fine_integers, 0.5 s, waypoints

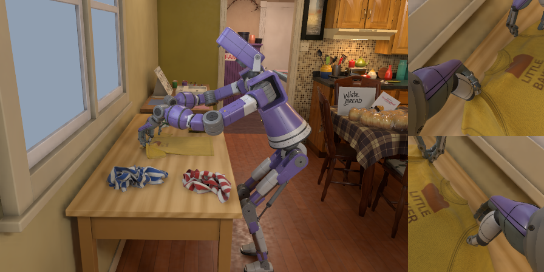R 672 -124 833, 5 2 -100, 90 42 5, 51, tips 15 14 124, 21 80 126, 4 80 126, -13 80 122. L 674 131 853, -1 0 -100, -91 42 1, 0, tips 18 -46 122, 22 -59 126, 5 -52 123, -12 -51 122. Base. Camera 407 1866 1450, -2 -95 -30, -100 1 2
67209,-12429,83307,16683,26244,650,5118,1500,1404,12450,2095,8014,12582,369,8032,12554,-1257,7983,12182,67352,13141,85280,16873,-26417,-83,0,1754,-4562,12203,2181,-5865,12585,503,-5215,12307,-1226,-5096,12171,0,0,0

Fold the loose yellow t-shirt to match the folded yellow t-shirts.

67216,-12416,82252,16679,26245,654,5192,1529,1367,12485,2090,8052,12583,373,8065,12553,-1254,8044,12183,67351,13141,85280,16871,-26419,-85,0,2103,-8043,9964,1940,-3146,11206,469,-4459,11871,-1227,-5088,12172,-8,2,0
